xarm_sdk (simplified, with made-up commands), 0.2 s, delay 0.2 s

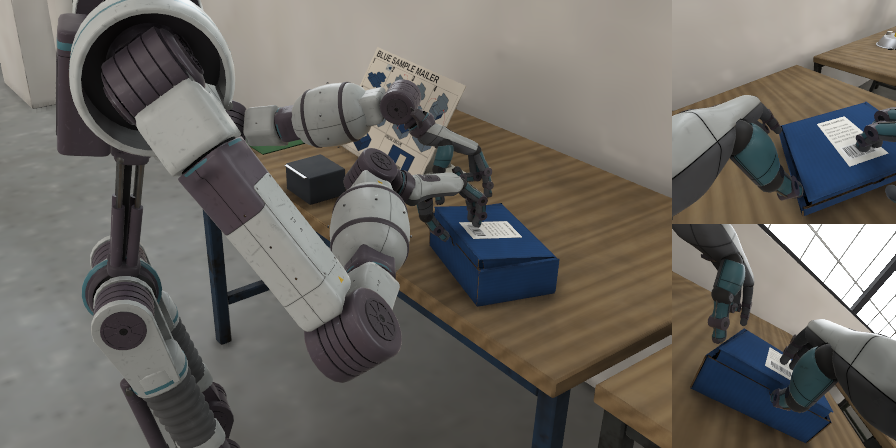R 609 29 919, 43 0 -90, 90 1 43, 50, tips 21 23 153, 30 93 154, 6 93 155. L 681 165 919, 1 -41 -91, -100 -1 0, 65, tips 21 0 154, 21 -116 154, 8 -54 93. Base. Camera -28 -1406 1741, 22 86 -47, 97 -26 -2
right.set_servo_cartesian([608.9, 28.9, 918.8, 154.4, 0.0, 90.4])
right.set_gripper_position(356)
right.move_thumb(21.3, 23.0, 153.3)
right.move_index(29.5, 93.1, 154.5)
right.move_middle(5.8, 93.3, 154.5)
left.set_servo_cartesian([680.8, 165.3, 918.7, -179.8, -24.0, -89.5])
left.set_gripper_position(463)
left.move_thumb(21.4, 0.1, 153.5)
left.move_index(21.2, -116.2, 154.3)
left.move_middle(8.2, -54.2, 93.0)
base.move(0.0, 0.0, 0.0)

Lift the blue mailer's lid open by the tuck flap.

right.set_servo_cartesian([611.5, 27.6, 918.6, 154.5, 0.0, 90.5])
right.set_gripper_position(358)
right.move_thumb(21.4, 22.7, 153.4)
right.move_index(29.5, 93.4, 154.6)
right.move_middle(5.9, 93.0, 154.6)
left.set_servo_cartesian([680.3, 164.8, 912.0, -179.8, -24.0, -89.5])
left.set_gripper_position(464)
left.move_thumb(21.4, -0.6, 153.8)
left.move_index(20.9, -116.3, 154.9)
left.move_middle(8.0, -54.4, 92.7)
base.move(-0.1, -0.1, 0.0)
